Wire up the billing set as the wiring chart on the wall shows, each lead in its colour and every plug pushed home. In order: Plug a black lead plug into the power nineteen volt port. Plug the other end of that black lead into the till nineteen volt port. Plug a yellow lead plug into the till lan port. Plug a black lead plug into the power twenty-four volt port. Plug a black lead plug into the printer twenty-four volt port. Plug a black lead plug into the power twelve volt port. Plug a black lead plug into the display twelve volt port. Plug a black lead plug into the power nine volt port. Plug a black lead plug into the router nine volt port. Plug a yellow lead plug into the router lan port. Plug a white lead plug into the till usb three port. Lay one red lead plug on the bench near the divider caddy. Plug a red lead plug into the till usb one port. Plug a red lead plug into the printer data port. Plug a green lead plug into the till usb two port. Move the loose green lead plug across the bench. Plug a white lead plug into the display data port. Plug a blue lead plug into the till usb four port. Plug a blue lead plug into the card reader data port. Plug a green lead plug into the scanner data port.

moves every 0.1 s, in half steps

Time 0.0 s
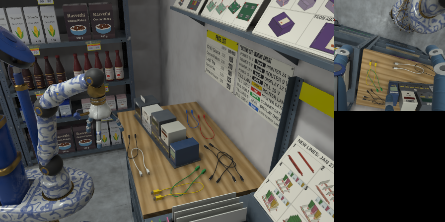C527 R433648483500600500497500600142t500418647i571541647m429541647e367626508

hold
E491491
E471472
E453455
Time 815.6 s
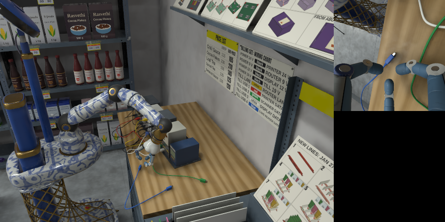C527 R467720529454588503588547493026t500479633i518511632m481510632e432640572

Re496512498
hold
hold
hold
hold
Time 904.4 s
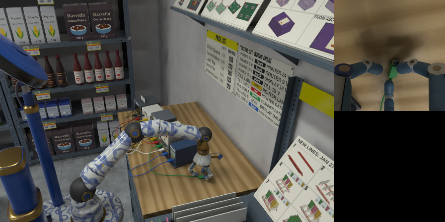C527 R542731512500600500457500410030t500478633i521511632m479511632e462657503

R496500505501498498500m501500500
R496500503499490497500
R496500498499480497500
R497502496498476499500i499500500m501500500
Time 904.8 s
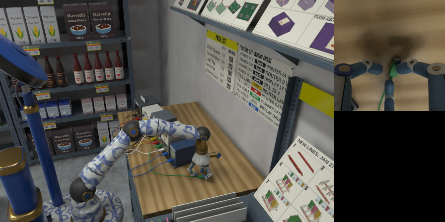C527 R541731513501600500465500406029t500478633i520511632m480511632e461655503

R497500496499476497500e493496505
R497500496498476495500
R495500496496476494500
R497500496495476493500i500500501
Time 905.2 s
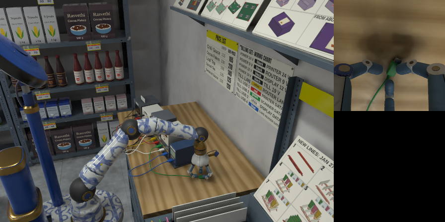C527 R541732512505600499483499402028t500478633i519511632m481511632e458654504

R497502496495476493500
R497502496495478491500
R497502496495478488500
R496502498495478488500
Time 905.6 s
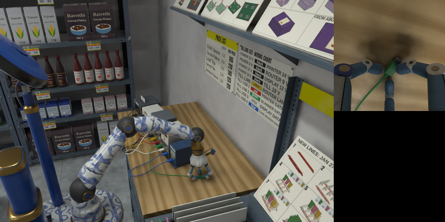C527 R540732511511599496498496400028t500478633i519510632m481511632e454650504

R497502496495478488500i500501500
R499504497493480488500
R500504496491480487500
R498504495491480487500i500501501
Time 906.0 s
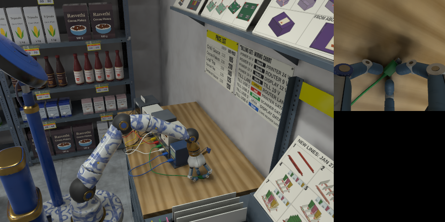C527 R540733510522597493516490402027t500478633i519511632m481511632e450647504

R498504495494482486500
R499502497495488491500
hold
Ri500501501
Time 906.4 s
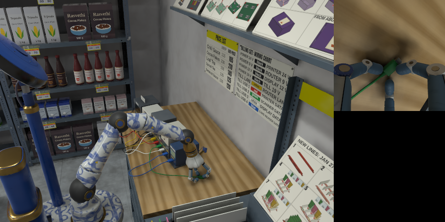C527 R540733510529595492524485404028t500478633i518511632m481511632e446644504

hold
hold
R499500502498496495500i501501502
R498498504497492487500
R496496507498486490500
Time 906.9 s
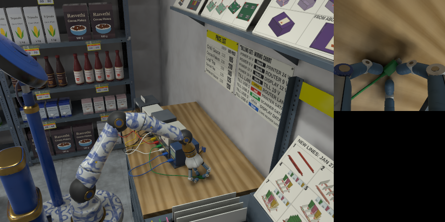C527 R540733510532594492526483405028t500478633i519512633m481511632e444643504

R498498508499480497500i500499500
R500500504500486500500i500499499
hold
hold
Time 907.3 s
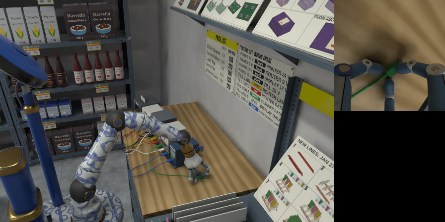C527 R540733511536593495535482408028t500478633i519511633m481511632e444642502

hold
R500498500499500493500t500502500i498499499m501499500
R497500501499500484500t500505500i495497499m504498500
R496500500499500479500i495497500
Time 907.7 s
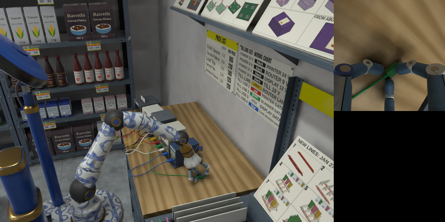C527 R540732511541591495534480408024t500480633i517510632m482511632e441641503

R496500500497500479500t500504500i496498500m504498500
R496502500495500473500t500504500i496498500m504497500
R496502500494502471500i496498500m504497500
R496502500495502473500t500504500i496498500m504497500
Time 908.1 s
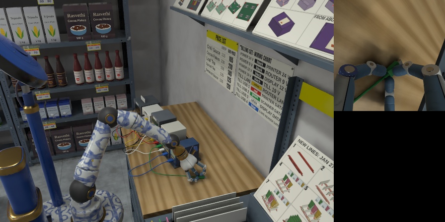C527 R539732511558581492529471409013t500486633i512507633m487508632e434639507

R497502501496500480500t500504500i496497500m504497500
R498502499498500490500t500504500i496497500m504497500
Rt500504500i496497500m504497500
Rt500500499i495498500m499500500
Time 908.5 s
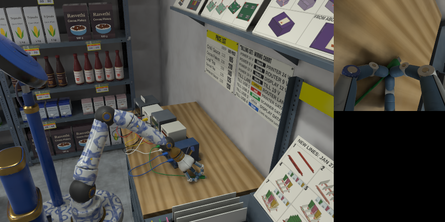C527 R539732511565576492526468409005t500489633i508504633m491506633e430640510

Rt500501499i499500499m501498499
Rt500504497i496498497m504497497
Ri496498496m505496496
Rt500505497i496498496m506495495
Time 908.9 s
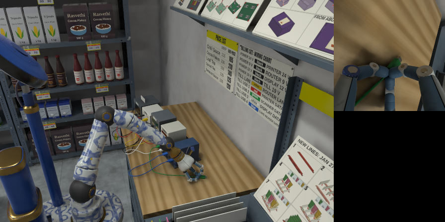C527 R539732511565576491526467409002t500490632i506503631m492506633e430640510

Ri496498497
Rt500505497i495497497m506495495
Ri495497497m507495495
Rt500506496i494497496m508494494
Ri493496495
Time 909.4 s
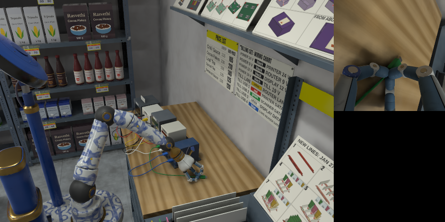C527 R539732511565576491526467409001t500491632i505503630m492506633e430640511

Rt500507495m509494493
Rt500508495i492495494m510493492
Rt500508494m511493491
R500500500t500509494i491495493m511492491
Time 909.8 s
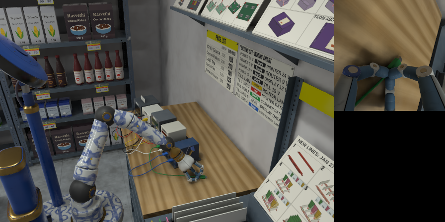C527 R539732511565576491526467409001t500491632i505503630m492506633e430640511

R497490501501500503500i490494493m512492490
R494478499501500507500t500508494i492495494m510493491
R490464497502500510500t500507495i493496495m509494493
R487456498502500514500
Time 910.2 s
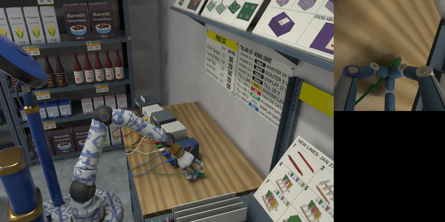C527 R538728511561579492527469409001t500491633i505503631m492506633e429638507

R488456501502500514500
R489464499501500512500t500508495i492495494m510493492
R494478499501500507500t500509494i491495493m511492491
Rt500507495i493496495m509494493
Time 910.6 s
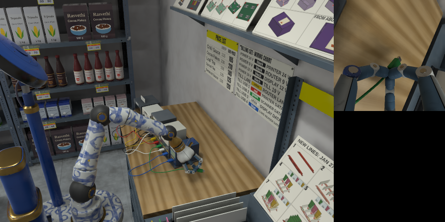C527 R535720511555584493530473409001t500491633i505503631m492506633e428635502

R500500500
hold
R500498500
R500490500e502488496
R500474500e502472496
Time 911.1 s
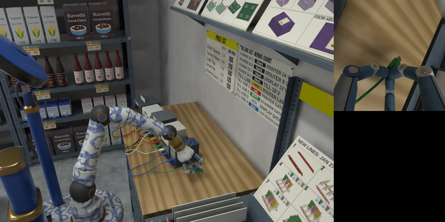C527 R535719511554584493530473408001t500491633i505503631m492506633e428634501

R500460500e501462498
R500458500e500460500
R500464500e501462503
R500478500e501474503
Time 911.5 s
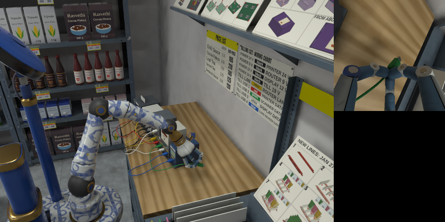C527 R535711511554584493530473408001t500491633i505503631m492506633e428625501

hold
hold
hold
hold
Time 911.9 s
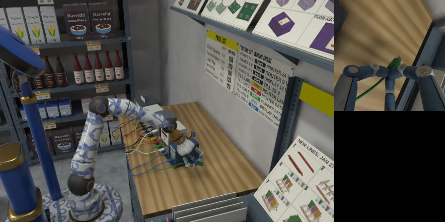C527 R535710511554584493530473408001t500491633i505503631m492506633e428624501

hold
B497498500
B486493500
B472488500
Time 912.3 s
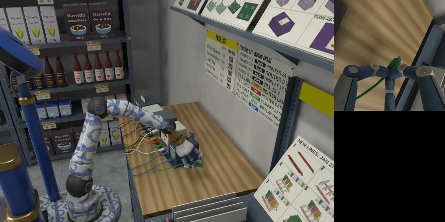C527 R533710508554584493530473409001t500491633i505503631m492506633e426624499

R495496496 B462484500
B457481500
B456481500
B462484500
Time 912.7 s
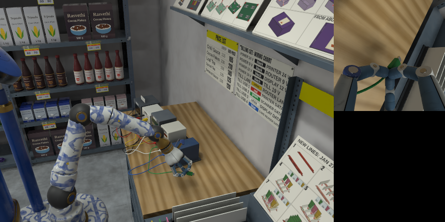C527 R519710492555584493530473408001t500491633i505503631m492506633e413624484

B472488500
B486494500
R502502501499500502500
hold
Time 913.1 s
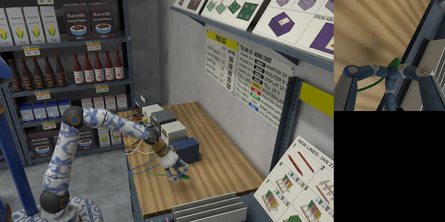C527 R516710488554584493530473409001t500491633i505503631m492506633e408624478

hold
hold
hold
R487496509500496500500
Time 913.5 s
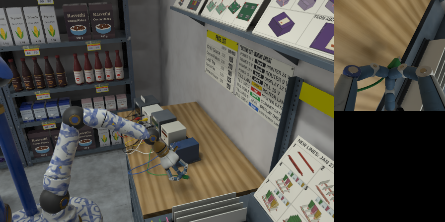C527 R515710488554584493530473409001t500491633i505503631m492506633e408624478

R470492516500492500500
R452488525500486500500
R442486532499482502500
R434486539501482503500t500508495m510493492
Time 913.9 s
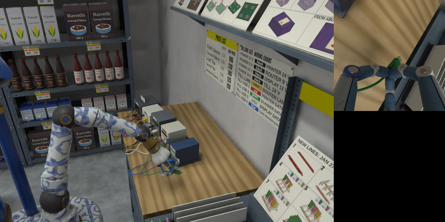C527 R504707495554584499541473413001t500491633i505503631m492506633e401620473

R430484543501480503500t500509494i491495493m511492491
R430484548499478502500t500510493i490494492m512492489
R432486553500478500500m513491489
R437490560501478498500
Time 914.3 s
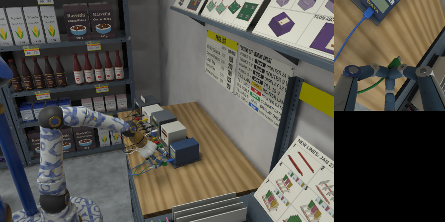C527 R489704507554584508554473421001t500491633i505503631m492506633e393616464

R443490566501478498500
R448492570499478497500t500509494i491495493m511492491
R452496575500480496500t500508495i492495495m510493492
R460496576503482495500i493496495
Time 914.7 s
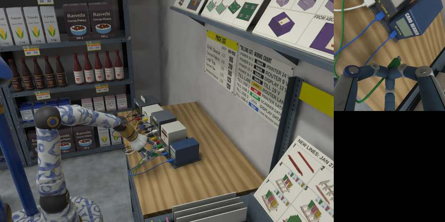C527 R478703523555582517565471430001t500491633i505503631m492506633e390616462

R467498582504482493500
R475500583504484493500
R485500586504486493500
R497504583506490492500t500508494i492495494
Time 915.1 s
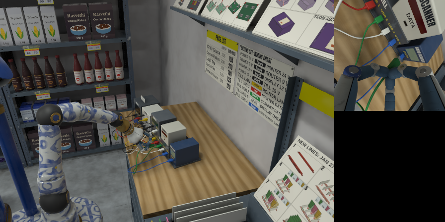C527 R473703542557578525571468437001t500491633i505503631m492506633e388618471

R505508580506492492500t500509493i491494492m512492490
R515512565504494491500t500510493i490494492m513491489
R523516549504496493500t500511492i489493491
R526516533505498494500
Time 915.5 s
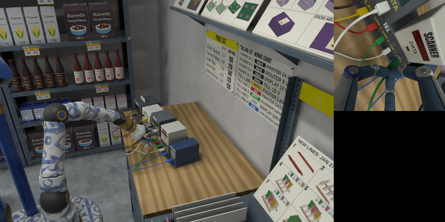C527 R477706555560575529571466439000t500491633i505503631m492506634e388623483

R522514518
R513508506
R504504502501500498500t500509493i491494492m512492490
Rt500508495i492495495m510493492
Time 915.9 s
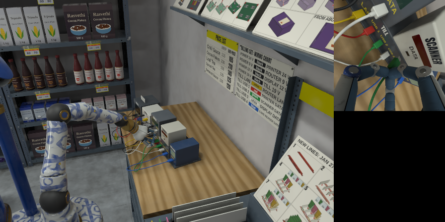C527 R479708557561573530571466438000t500491633i505503631m492506634e389625487

R501498498
Ri492495494
Rt500508494
hold
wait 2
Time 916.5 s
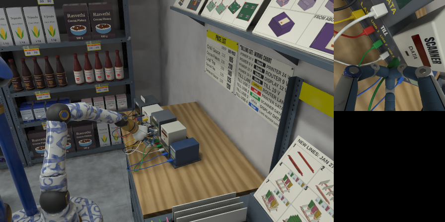C527 R479707557561573530571466438000t500491634i505503632m492506634e389625487

R508500502493502492500
R516502503486504482500t500507495i493496495m509493493
R517502506484506479500
R517500506486506480500t500508494i492495494m510493492
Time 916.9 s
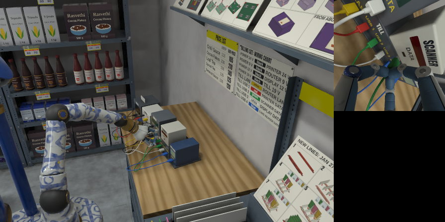C527 R482708557569569522565454440000t500491634i505503632m492506634e384630494

R513498506491504487500t500509494i492495493m511492491
R508498506i491495493
Rt500508494i493495494m510493492
Rt500507495i494496495m508494493
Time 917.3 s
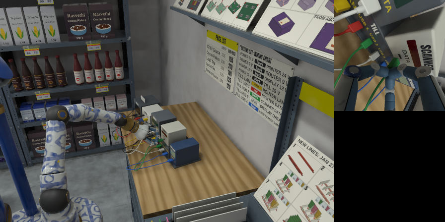C527 R484707558573566518561448441000t500491634i505503632m492506634e382633498

hold
hold
R501500498i494496496
R503500499
hold
